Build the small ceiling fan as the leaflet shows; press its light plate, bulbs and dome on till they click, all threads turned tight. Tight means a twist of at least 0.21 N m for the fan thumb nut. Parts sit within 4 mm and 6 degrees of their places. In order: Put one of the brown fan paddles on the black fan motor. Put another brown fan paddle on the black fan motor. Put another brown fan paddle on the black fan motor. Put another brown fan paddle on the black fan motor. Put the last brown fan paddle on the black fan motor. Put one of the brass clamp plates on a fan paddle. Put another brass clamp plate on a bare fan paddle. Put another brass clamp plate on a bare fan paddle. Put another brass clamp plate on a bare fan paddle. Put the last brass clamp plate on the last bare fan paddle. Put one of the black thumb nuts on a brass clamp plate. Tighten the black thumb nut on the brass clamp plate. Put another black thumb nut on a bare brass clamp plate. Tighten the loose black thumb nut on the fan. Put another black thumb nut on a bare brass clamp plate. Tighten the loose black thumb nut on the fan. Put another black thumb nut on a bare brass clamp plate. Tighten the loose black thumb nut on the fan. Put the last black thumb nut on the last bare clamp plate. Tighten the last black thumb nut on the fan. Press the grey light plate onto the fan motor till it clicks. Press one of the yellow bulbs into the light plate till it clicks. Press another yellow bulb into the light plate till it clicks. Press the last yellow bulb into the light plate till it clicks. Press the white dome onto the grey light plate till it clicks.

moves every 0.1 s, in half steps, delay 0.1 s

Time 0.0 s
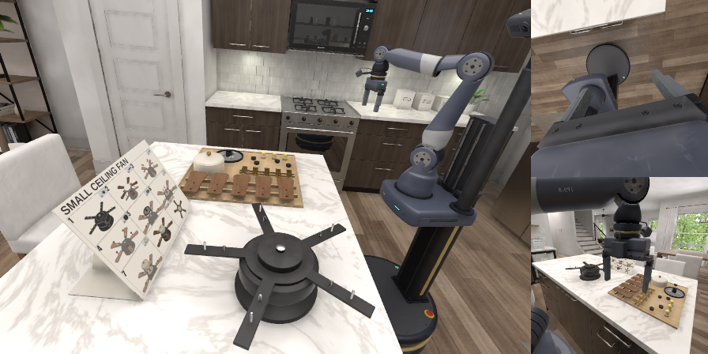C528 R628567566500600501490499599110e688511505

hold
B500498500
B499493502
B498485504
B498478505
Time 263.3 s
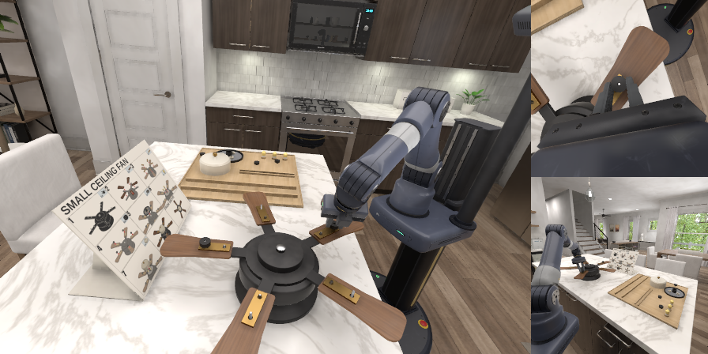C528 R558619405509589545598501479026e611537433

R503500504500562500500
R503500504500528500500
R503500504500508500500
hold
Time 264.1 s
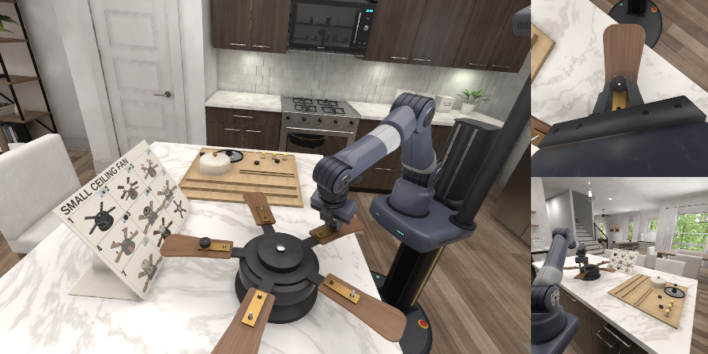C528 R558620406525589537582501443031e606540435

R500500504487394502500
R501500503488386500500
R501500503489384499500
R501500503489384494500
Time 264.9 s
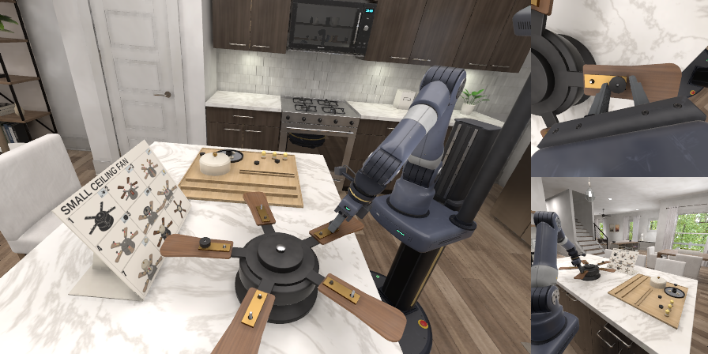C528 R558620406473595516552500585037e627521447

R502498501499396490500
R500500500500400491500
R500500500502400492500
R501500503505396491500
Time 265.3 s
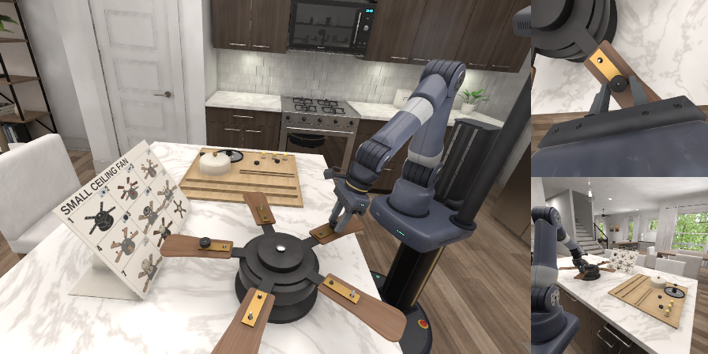C528 R558620406476597494476501597037e629518454

R502498501507394492500
R500500500506390494500
R500500500507386495500
R501500503510384499500
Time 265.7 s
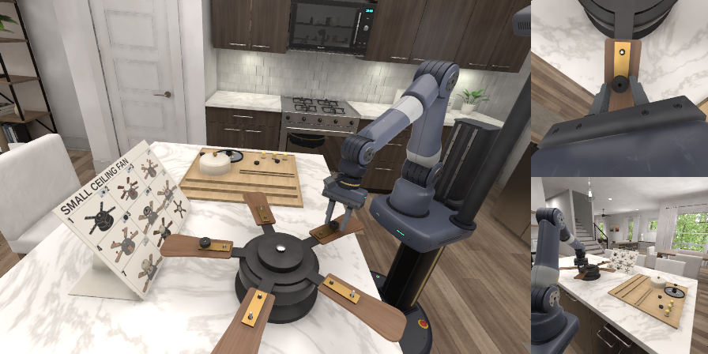C528 R558620406491598484414500552037e625519455

R502498501509384500500
R501498503511382501500
R501500503509384505500
R502500501508384507500
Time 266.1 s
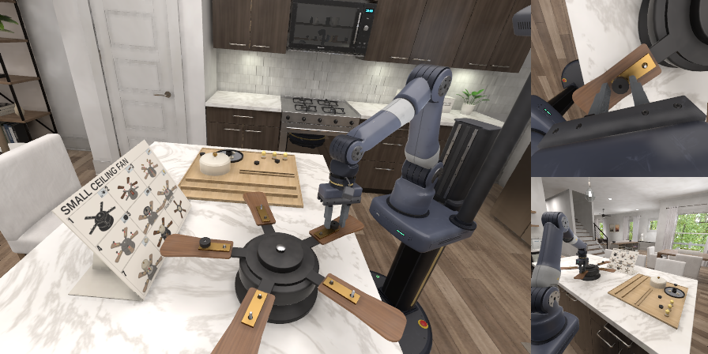C528 R558621406504599490405500468037e619522452

R501500503507384508500
R499500502504390509500
R501498503502406508500
R502498501502442505481
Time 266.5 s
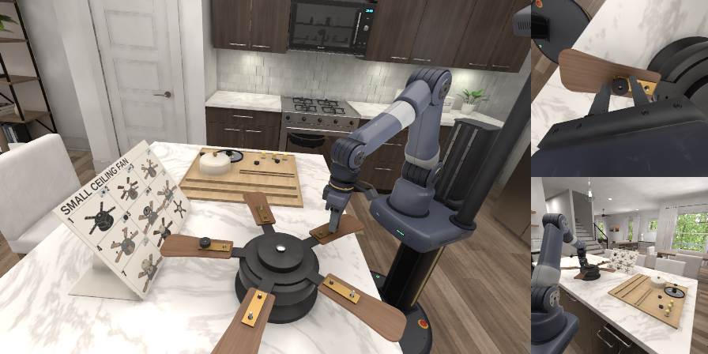C528 R558621406503600499461500408037e619524450

R501498503501504503500
R501500503499562502500
R501500503500596500500
R500500504500612500500
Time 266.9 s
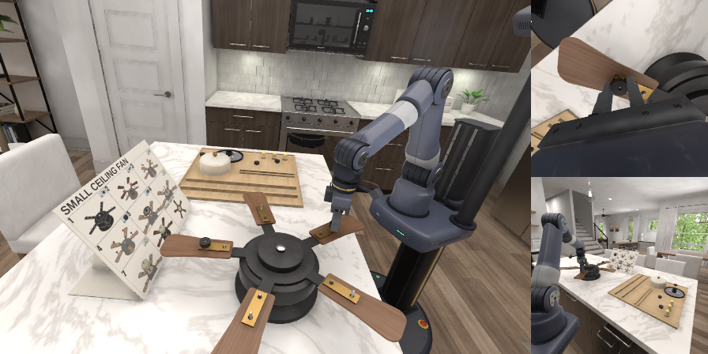C528 R558621405500600500465500407027e620523450

R502500505500618500500
R502500505503616499500
R502500505503618499500
R503500506501618498500
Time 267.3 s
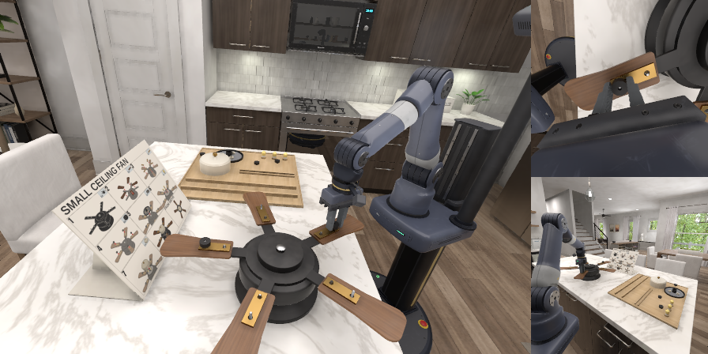C528 R558621405500600499407500464027e620523450

R503500506501618498500
R505500507501616498500
R505500507501618498500
R506500506502618496500
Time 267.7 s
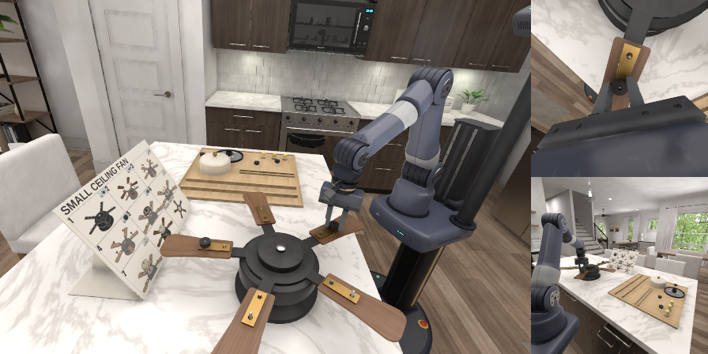C528 R557621405499600499412500548027e620523450

R506500506502618496500
R506500506501616498500
R507500504501616498500
R507500504501618498500
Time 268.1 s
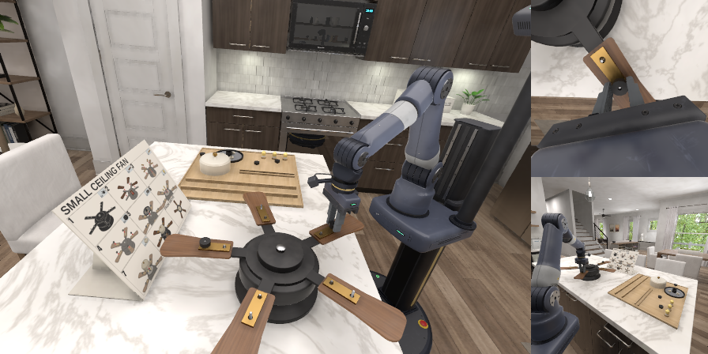C528 R557621405499600500481500598027e620523450

R507500504501618498500
R508500502499618497500
R508500502499616497500
R506500501499618497500
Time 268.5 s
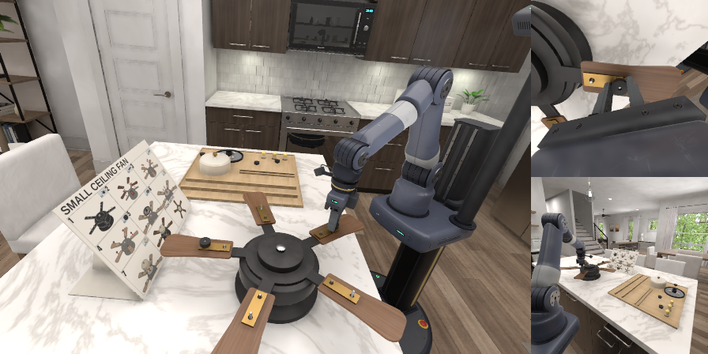C528 R557621406499600500563501578027e620523450

R506500501501616498500
R506500501501618498500
R504500500499618497500
R504500500499612497500
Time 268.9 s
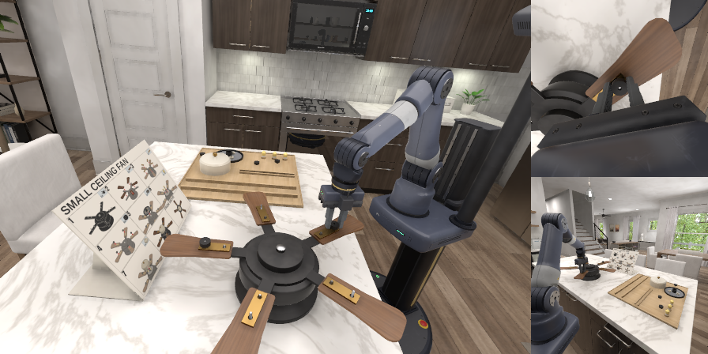C528 R558621406499600500600501502027e620523450

R504500500498596499500
R503500499498568499500
R503500499499536497500
hold
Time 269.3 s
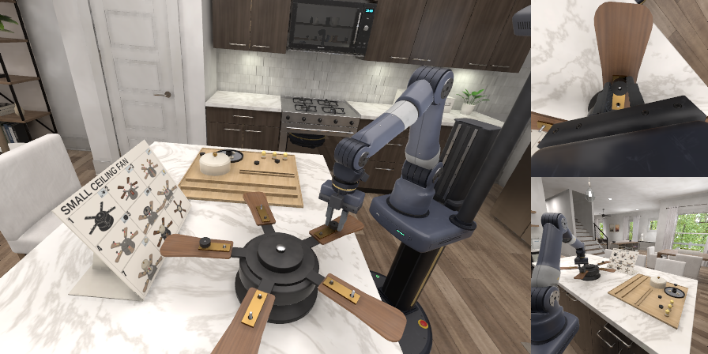C528 R558621406499600500578500437027e620523450

hold
R502500501498468499510
R502500501498434499500
R502500501498408499500
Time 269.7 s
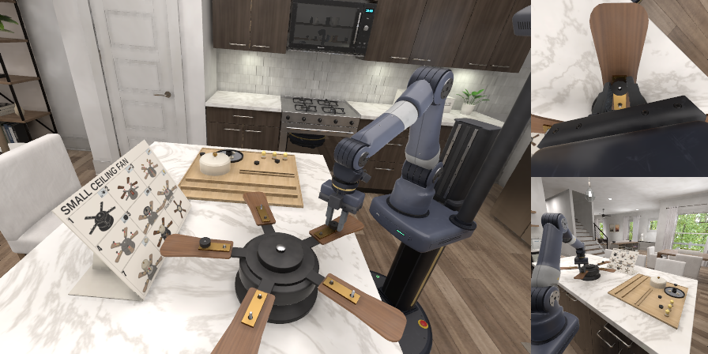C528 R558621406500600500580500440030e620523450

R502498501498392499500
R501498503498384499500
R501498503500384500500
R501498503500384500500
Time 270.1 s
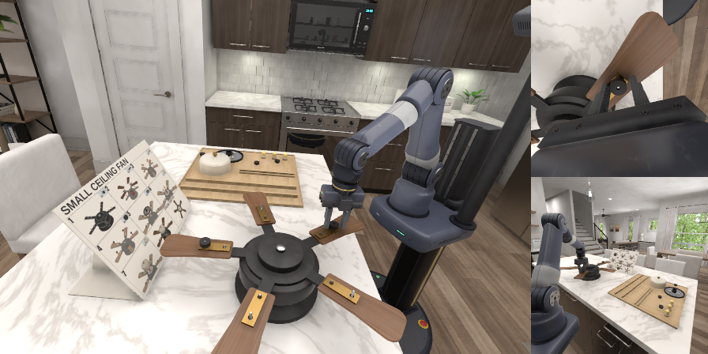C528 R558621406500600500599500512037e620523450

R502498501498382499500
R501500503498384499500
R501500503497384501500
R501498503497384501500
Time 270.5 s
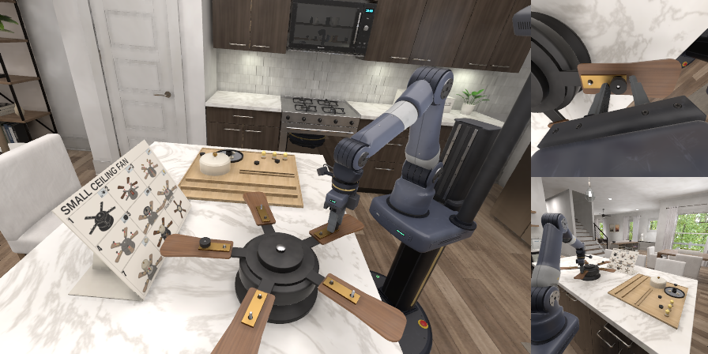C528 R558621406500600500555500584037e620523450

R502498501500384500500
R500498500500384500500
R499500502500384500500
R501498503500382500500
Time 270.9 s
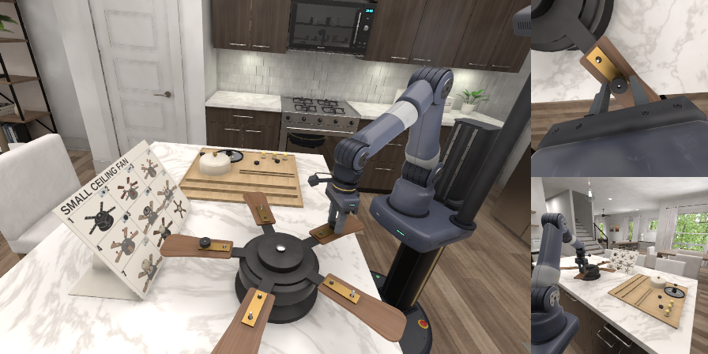C528 R558621405500600500471500596037e620523450

R501498503498384499500
R502498501498384499500
R501500503499384502500
R501500503499384502500
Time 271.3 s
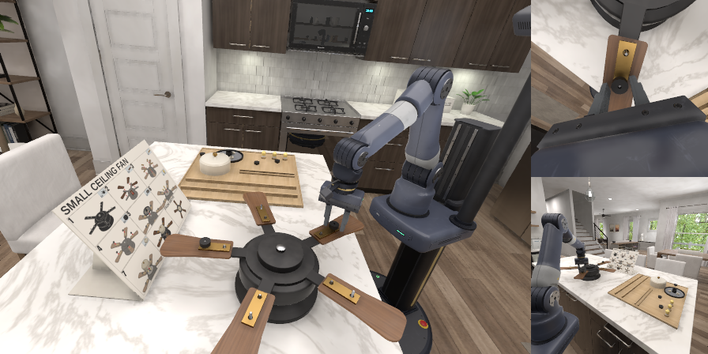C528 R558621406500600500408501539037e619523450

R501498503500384500500
R502498501498384499500
R502498501498384499500
R501498503500384500500
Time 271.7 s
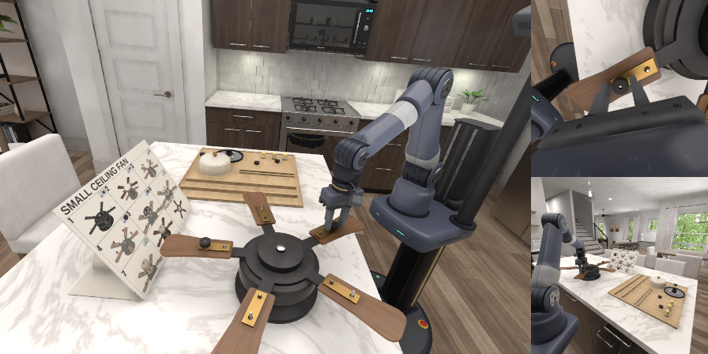C528 R558621406500600500411500455037e620523450

R501500503499386502500
R501500503497400501500
R501498503500426500481
R501498503500486500500
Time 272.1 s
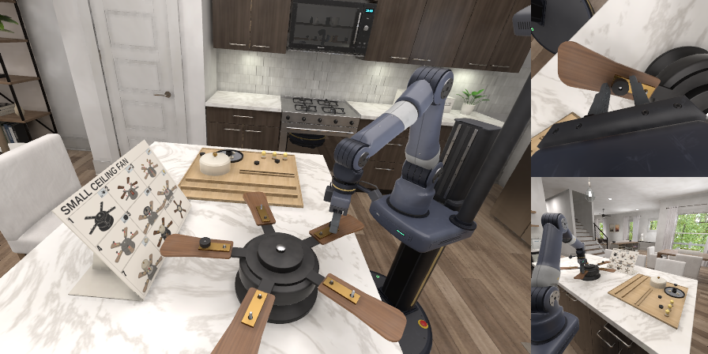C528 R558621406500600500473500404037e620523450

R502498501500548500500
R503498504500590500500
R503498504500608500500
R503498504500616500500
